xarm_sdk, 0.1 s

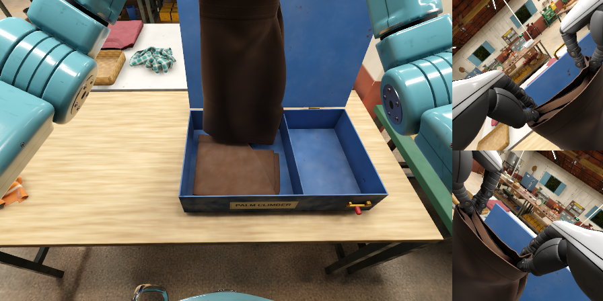R 668 -98 505, 15 23 -96, 94 27 21, 0, tips 15 37 125, 22 50 125, 6 51 126. L 654 40 524, 21 -8 -98, -98 4 -21, 0, tips 16 -36 124, 21 -49 125, 3 -47 122. Base. Head 0 52. Camera 109 0 674, 61 0 -79, 0 -100 0
right.set_servo_cartesian([667.9, -97.7, 505.3, 168.0, -10.0, 108.2])
right.set_gripper_position(0)
right.move_thumb(14.7, 37.5, 125.3)
right.move_index(21.5, 49.8, 125.5)
right.move_middle(5.7, 50.5, 125.6)
left.set_servo_cartesian([653.6, 39.7, 523.5, -167.9, -3.8, -93.0])
left.set_gripper_position(0)
left.move_thumb(16.4, -36.2, 124.4)
left.move_index(21.5, -49.2, 125.3)
left.move_middle(2.7, -46.8, 122.5)
base.move(0.0, 0.0, 0.0)
head.move(0.0, 52.1)

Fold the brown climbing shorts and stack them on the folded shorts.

right.set_servo_cartesian([668.0, -99.8, 505.2, 168.0, -9.8, 108.1])
right.move_thumb(21.3, 82.1, 99.8)
right.move_index(17.6, 20.8, 108.1)
right.move_middle(4.8, 36.3, 117.1)
left.set_servo_cartesian([653.5, 41.4, 524.6, -167.9, -3.7, -92.9])
left.move_thumb(21.5, -78.0, 101.0)
left.move_index(17.2, -20.4, 108.4)
left.move_middle(5.4, -39.1, 118.4)
base.move(-0.1, 0.3, 0.0)
